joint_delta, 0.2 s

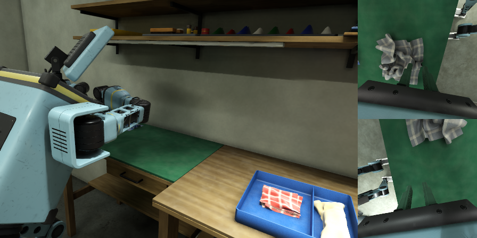R joints 123 -6 -82 80 85 -97 -12, 469 119 94, 7 1 -100, 99 14 7, 27. L joints 124 61 -83 116 92 -94 -44, 474 295 94, 6 -1 -100, -99 15 -6, 27. Torso joints 324. Base. Camera -379 -860 513, 83 49 -27, 52 -85 5

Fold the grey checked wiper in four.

R500500500501500500500500 B505527505
